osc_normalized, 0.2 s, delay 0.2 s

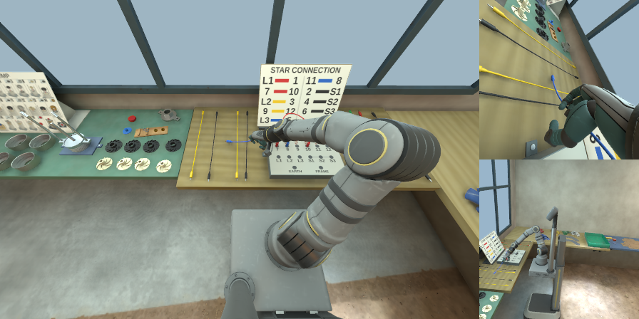R 464 75 75, 9 -7 -99, 68 73 1, 14, tips 14 21 91, 14 58 91, 5 37 62. Base. Head 0 57. Camera 9 159 663, 54 0 -84, 0 -100 0

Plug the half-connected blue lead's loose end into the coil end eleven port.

[0.103, 0.115, -0.004, 0.143, 0.060, -0.303, 0.65, 0.000, 0.000, 0.000, 0.000, 0.000, 0.000, 0.000, 0.000, 0.000, 0.000, 0.000, 0.000, 0.000, 0.000]
